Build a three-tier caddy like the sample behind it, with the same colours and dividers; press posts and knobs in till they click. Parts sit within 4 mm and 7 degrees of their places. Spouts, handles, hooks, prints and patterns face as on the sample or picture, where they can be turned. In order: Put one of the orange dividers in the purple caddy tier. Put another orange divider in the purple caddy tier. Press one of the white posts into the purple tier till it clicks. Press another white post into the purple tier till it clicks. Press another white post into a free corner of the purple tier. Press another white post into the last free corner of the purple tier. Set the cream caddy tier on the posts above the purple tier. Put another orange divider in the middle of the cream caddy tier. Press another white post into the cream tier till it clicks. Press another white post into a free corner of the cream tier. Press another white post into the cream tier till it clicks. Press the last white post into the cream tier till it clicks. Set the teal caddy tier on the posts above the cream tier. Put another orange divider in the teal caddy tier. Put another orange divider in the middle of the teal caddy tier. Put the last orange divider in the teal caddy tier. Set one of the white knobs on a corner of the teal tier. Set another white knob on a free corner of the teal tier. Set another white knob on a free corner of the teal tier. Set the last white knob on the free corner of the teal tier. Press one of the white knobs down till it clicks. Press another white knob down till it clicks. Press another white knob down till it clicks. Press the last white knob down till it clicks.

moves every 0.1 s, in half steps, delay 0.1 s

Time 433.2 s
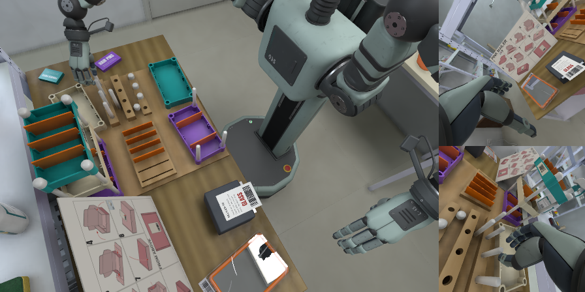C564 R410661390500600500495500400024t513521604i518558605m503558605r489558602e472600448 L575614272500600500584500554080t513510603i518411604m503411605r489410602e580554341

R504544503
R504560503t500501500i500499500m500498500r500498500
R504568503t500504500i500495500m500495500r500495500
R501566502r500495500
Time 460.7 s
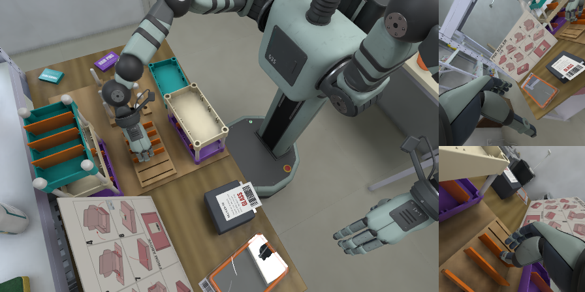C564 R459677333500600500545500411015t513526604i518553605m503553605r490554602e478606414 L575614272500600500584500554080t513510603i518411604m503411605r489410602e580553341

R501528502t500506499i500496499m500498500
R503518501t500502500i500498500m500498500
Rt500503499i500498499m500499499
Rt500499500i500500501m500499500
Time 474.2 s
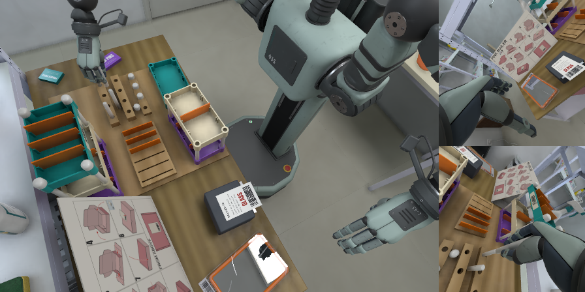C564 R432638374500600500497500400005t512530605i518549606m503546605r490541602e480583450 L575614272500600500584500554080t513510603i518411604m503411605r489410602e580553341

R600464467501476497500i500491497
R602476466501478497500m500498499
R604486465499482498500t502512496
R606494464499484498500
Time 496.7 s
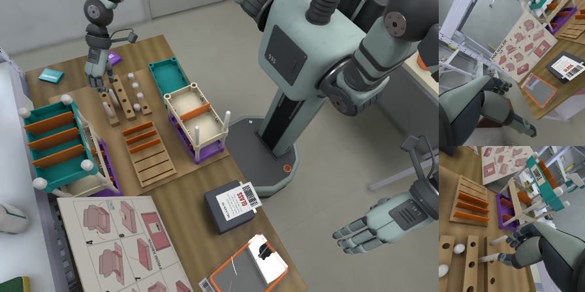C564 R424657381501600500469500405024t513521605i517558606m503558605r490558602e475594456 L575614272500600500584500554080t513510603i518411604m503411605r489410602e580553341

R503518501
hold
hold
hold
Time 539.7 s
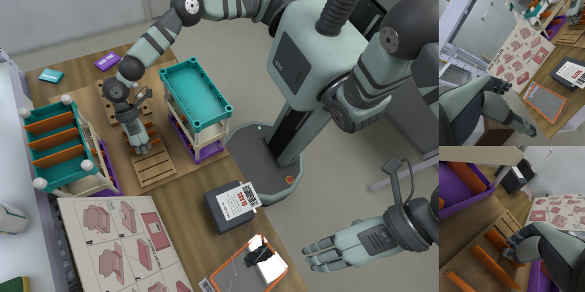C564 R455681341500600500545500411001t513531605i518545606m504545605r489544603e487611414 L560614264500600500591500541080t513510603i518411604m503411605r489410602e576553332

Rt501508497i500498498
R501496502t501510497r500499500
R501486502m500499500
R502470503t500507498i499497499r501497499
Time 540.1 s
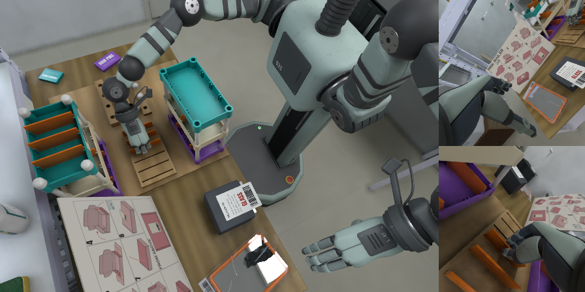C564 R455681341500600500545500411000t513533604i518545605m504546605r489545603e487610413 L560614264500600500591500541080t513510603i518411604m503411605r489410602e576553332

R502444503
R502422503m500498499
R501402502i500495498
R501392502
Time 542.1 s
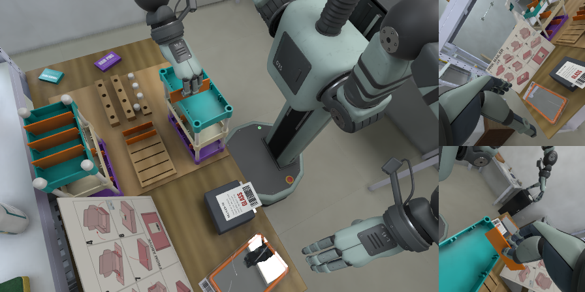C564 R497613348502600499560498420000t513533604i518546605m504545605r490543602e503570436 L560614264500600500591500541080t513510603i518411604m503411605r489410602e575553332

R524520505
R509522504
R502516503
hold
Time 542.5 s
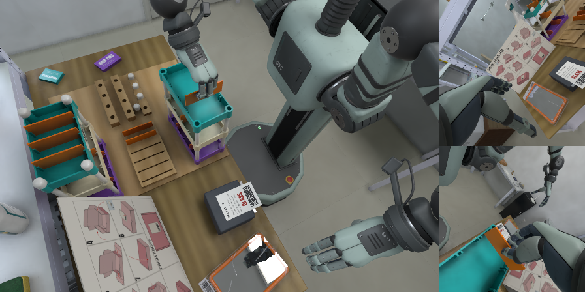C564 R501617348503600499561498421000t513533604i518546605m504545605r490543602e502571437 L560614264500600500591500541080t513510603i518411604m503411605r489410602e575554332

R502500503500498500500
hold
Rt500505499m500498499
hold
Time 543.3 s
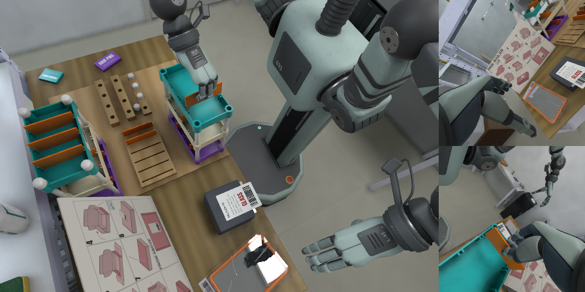C564 R501618348503600499562498422000t513533605i518545605m503544605r490542602e502571437 L560614264500600500591500541080t513510603i518411604m503411605r489410602e575553332

R502508503497496504500
R502504503
R504500503498498501500
hold
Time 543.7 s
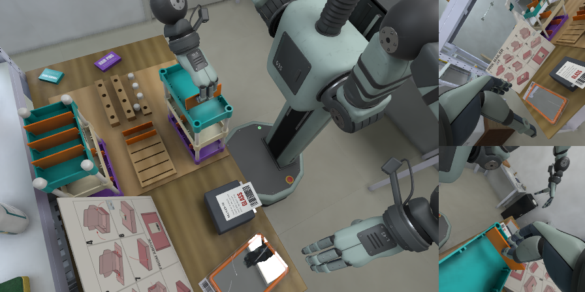C564 R501620349501600498564498423000t513533605i518545605m503544605r490542602e501572437 L560614264500600500591500541080t513510603i518411604m503411605r489410602e576554332

hold
hold
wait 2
R501498502504502503500
R501498502507502505500
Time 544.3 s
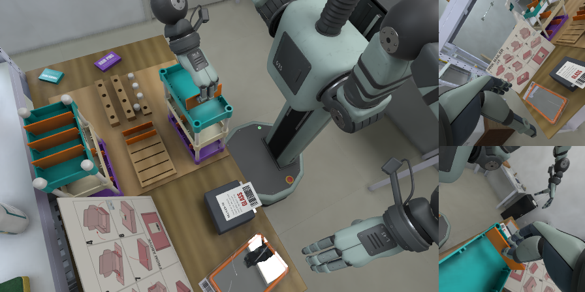C564 R501620349501600498564498423000t513533605i518545605m503544605r490542602e501572437 L560614264500600500591500541080t513510603i518411604m503411605r489410602e576554332

R503498501507502505500
R503498501507502505500
hold
Rt500506498i500496499m500498499
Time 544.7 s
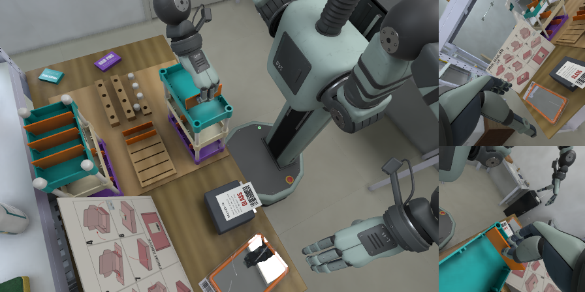C564 R501620348497600503563504423000t513533605i518545605m503544605r490542602e504569434 L560614263500600500591500541080t513510603i518411604m503411605r489410602e575554332

hold
hold
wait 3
R502500503
R502502503499498498500
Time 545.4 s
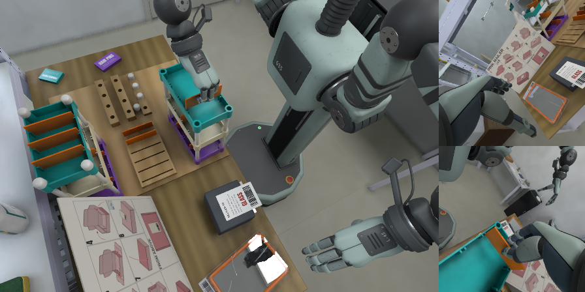C564 R501620348497600503563504423000t513533604i518546605m503544605r490542602e504569434 L560614264500600500591500541080t513510603i518411604m503411605r489410602e575554332

R502506503
R501510502
R501510502499500498500
R502510503
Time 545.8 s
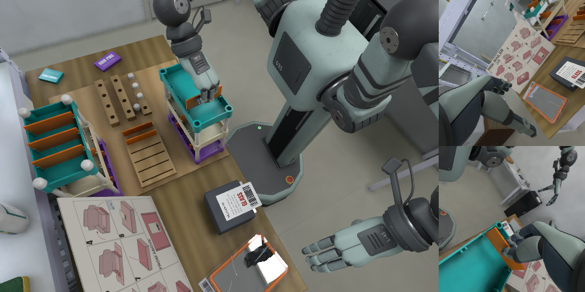C564 R501621348498600503564503423000t513533604i518546605m503544605r490542602e502570434 L560614264500600500591500541080t513510603i518411604m503411605r489410602e575554332

R502512503
R501512502
R501510502
R502510503
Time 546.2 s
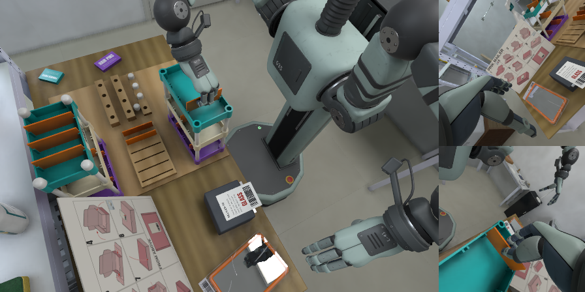C564 R501624348499600502564503423000t513533604i518546605m503544604r490542602e502571435 L560614264500600500591500541080t513510603i518411604m503411605r489410602e575554332

R502510503
R502510503
R501510502
R501506502
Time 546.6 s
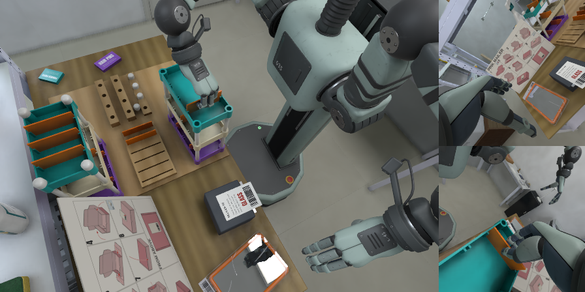C564 R501626348499600502564503423000t513533604i518546605m503544604r490542602e501572435 L560614264500600500591500541080t513510603i518411604m503411605r489410602e576554332

R502502503
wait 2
Rt499505499i499497499r499500500
Rt500502500i500499500m500499500r499500500
Rt500499500i500501500m500501500r500501500
hold
Ri500501500m500501500r501501500
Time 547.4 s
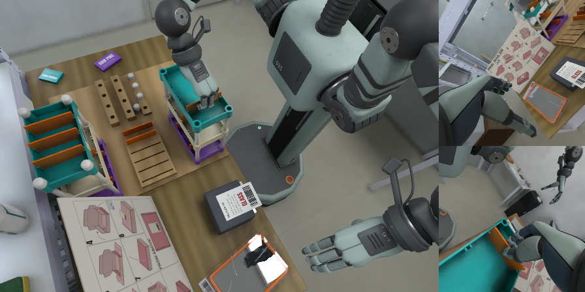C564 R501627348499600502564503423001t513532605i518546606m503545605r489543602e501572435 L560614264500600500591500541080t513510603i518411604m503411605r489410602e575554332

Rt500499500i500501500m500502500r500502500
Rt500497500i500503500m500503500r500503500
Rt500494500i500506500m500507500r500508500
Rr500508500
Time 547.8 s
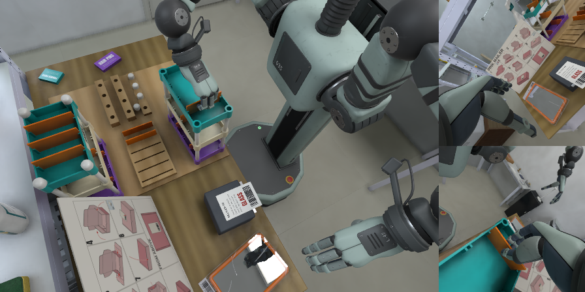C564 R501627348499600503564503423005t513530605i518548605m503547604r490545602e501572435 L560614264500600500591500541080t513510603i518411604m503411605r489410602e575554332

Rt500497500m500505501r500507500
hold
hold
hold
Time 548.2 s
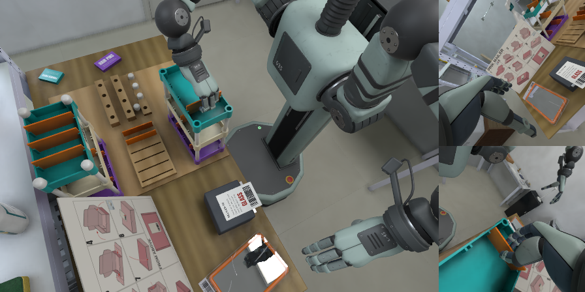C564 R501627348499600502564503423014t513526605i518553606m503553605r490553602e501572435 L560614264500600500591500541080t513510603i518411604m503411605r489410602e576554332

R501488502
R499474503
R497454502
R492440502r500501500
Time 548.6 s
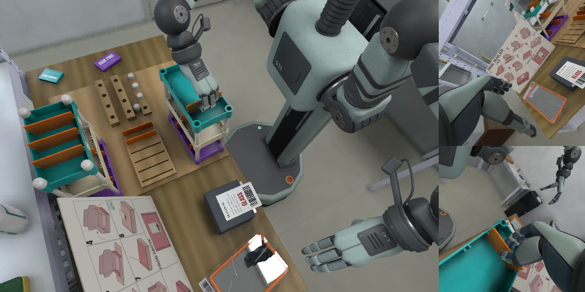C564 R501623348499600502564503423015t513526605i518553606m503553605r490553602e502571435 L560614264500600500591500541080t513510603i518411604m503411605r489410602e576554332

R476450502500502500500t500499500m500501500
R458474503500506500500
R436506504500510500500
R421532506498510501500
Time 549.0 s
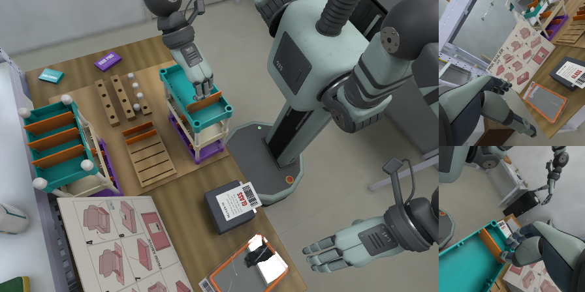C564 R495615348499600502562502421016t513525605i518553606m503554605r490554602e503570432 L560614264500600500591500541080t513510603i518411604m503411605r489410602e575554332

R409548505497512499500
R407552506497512499500
R411556504498512501500
R413562505498514501500
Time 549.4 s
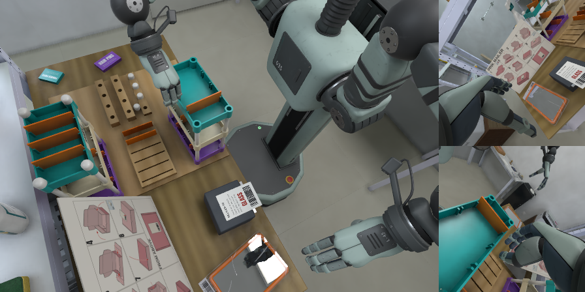C564 R475625349500600501555501416016t513525605i518553606m503554605r490554602e498577429 L560614264500600500591500541080t513510603i518411604m503411605r489410602e575554332

R420570504498514501500
R427578504498514501500
R440586504498510501500
R452594504
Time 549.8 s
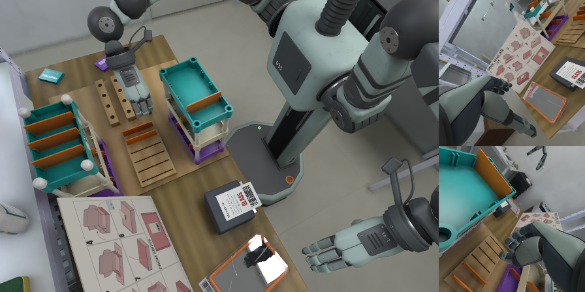C564 R458641349500600500546500411016t513525605i518553606m503554605r490554602e491588424 L560614264500600500591500541080t513510603i518411604m503411605r489410602e576554332

R465600503
R477604504500500500500
R488596502
R497586502
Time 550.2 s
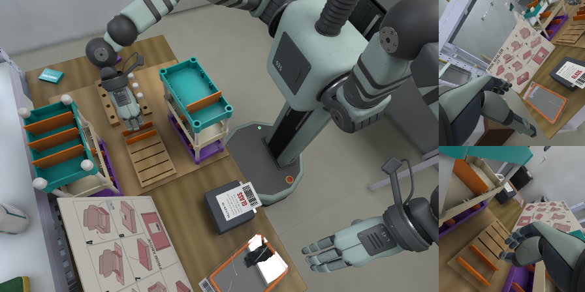C564 R451665349500600500546500411016t513525605i518553606m503554605r490554602e487601421 L560614264500600500591500541080t513510603i518411604m503411605r489410602e576554332

R502564503
R502540503
R502518503
hold
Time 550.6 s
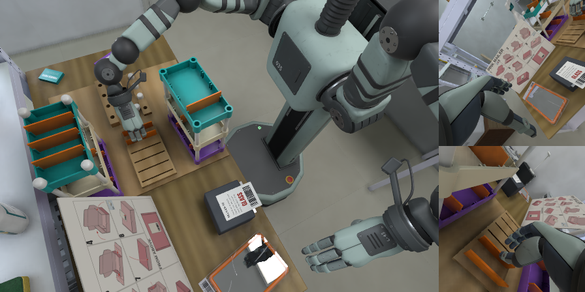C564 R451675349500600500545500411016t513525605i518553606m503554605r490554602e486606420 L560614264500600500591500541080t513510603i518411604m503411605r489410602e576554332

hold
hold
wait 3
R501510502
R500522500t500503500i500497500m500498500r500499500
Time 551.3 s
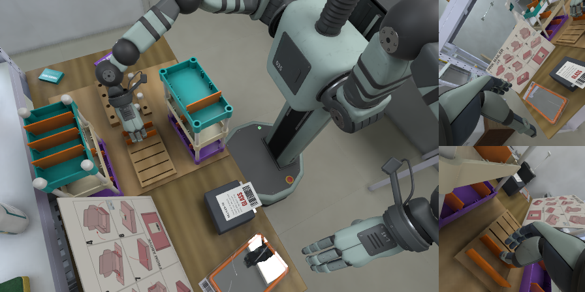C564 R451676349500600500545500411016t513525605i518553606m503554605r490554602e485606420 L560614264500600500591500541080t513510603i518411604m503411605r489410602e576554332

R500528500t500503499i500498499m500499499r500496500
R501526502t500508498i500496499m500498499
R504516503t500502500i500499500m500497500r500498500
Rt500503499i500498500m500499500r500499500
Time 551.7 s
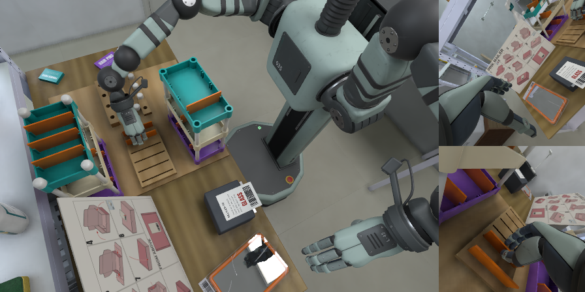C564 R451681349500600500545500411008t513530604i518550605m503551605r490551602e485610419 L560614264500600500591500541080t513510603i518411604m503411605r489410602e576554332

Rt500504499i500497499m500499500
Rt500500501i500499500m500498500r500498500
Rt500501501i500497500m500496500r500496500
Rt500501501i500498501r500495500
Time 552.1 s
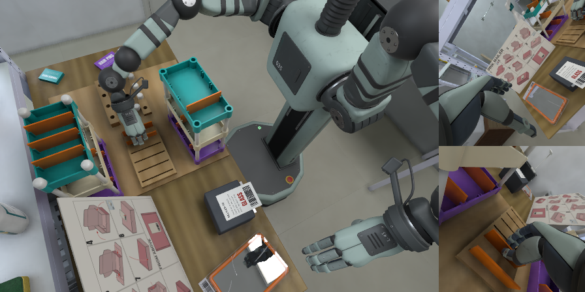C564 R451681349500600500545500411005t513531604i518548605m503549605r490549602e485610419 L560614264500600500591500541080t513510603i518411604m503411605r489410602e576554332

Rt500504500i500496500m500495500r500495500
Rt500504500i500496500m500496500r500495500
Rt500499500i500495500m500496500r499500500
Rt500503499i500499500m500501500r500499500
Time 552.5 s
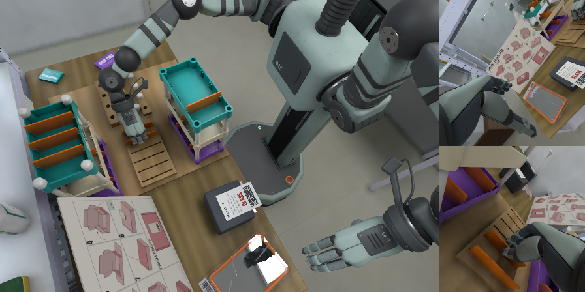C564 R451681349500600500545500411001t513531605i518544606m503545605r489545602e485610419 L560614264500600500591500541080t513510603i518411604m503411605r489410602e576554332

Rt501509497i499497498m500500499r500499499
R501498502t501510497i499497498
R501488502t501511497i500497498m500497499
R501472502t501510497i500497498
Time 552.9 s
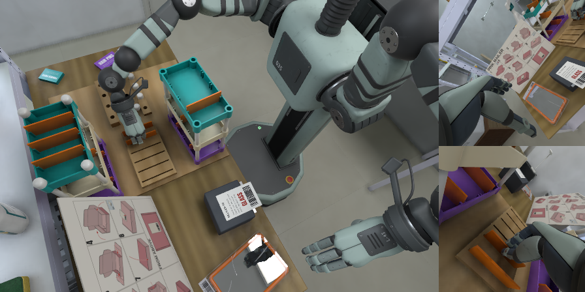C564 R451679349500600500545500411000t513532605i518543606m503545605r489545602e485609419 L560614264500600500591500541080t513510603i518411604m503411605r489410602e576554332

R502446503
R502420503
R501402502
R501394502
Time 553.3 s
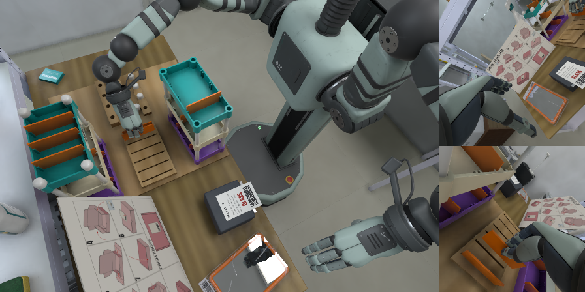C564 R451665349500600500545500411000t513532605i518543606m503544605r489545602e487601420 L560614264500600500591500541080t513510603i518411604m503411605r489410602e576554332

R501390502
R501388502
R501388502
R504388503e522474474
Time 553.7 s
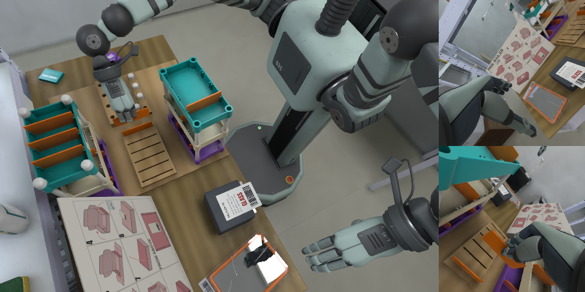C564 R450642349500600500546500411000t513532605i518543606m503544605r489545602e491592420 L560614264500600500591500541080t513510603i518411604m503411605r489410602e576554332

R512392505
R524394505
R544406512500496500500
R565422518499492498500
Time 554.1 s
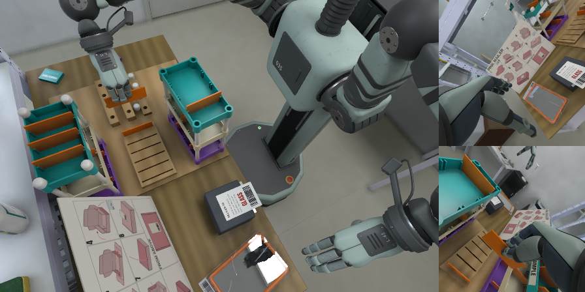C564 R455620349500600500546500411000t513532605i518543606m503544605r489545602e496583419 L560614263500600500591500541080t513510603i518411604m503411605r489410602e575553332

R586446523499488498500
R599468525499488498500i500497498r500500501
R606488525499488498500
R606498525498486497500
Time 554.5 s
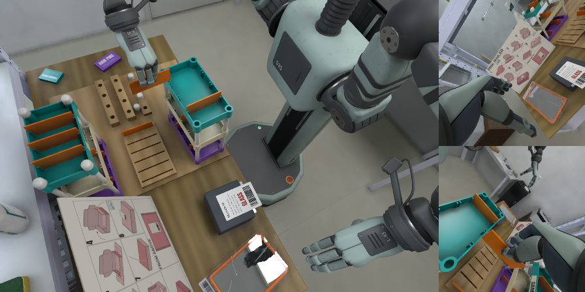C564 R475613354501600499554499416000t513532605i518543606m503544605r489545603e501572433 L560614264500600500591500541080t513510603i518411604m503411605r489410602e575553332

R598502523500488496500r500498499
R584502519501490497500e500498541
R562506513499492498500e495504528
R543514511499494498500
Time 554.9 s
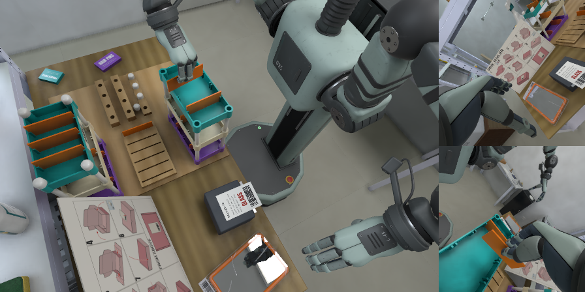C564 R492613358502600499560498420000t513532605i518543606m503544605r489544602e502571443 L560614264500600500591500541080t513510603i518411604m503411605r489410602e575553332

R522520506
R509522504
R504516503
hold
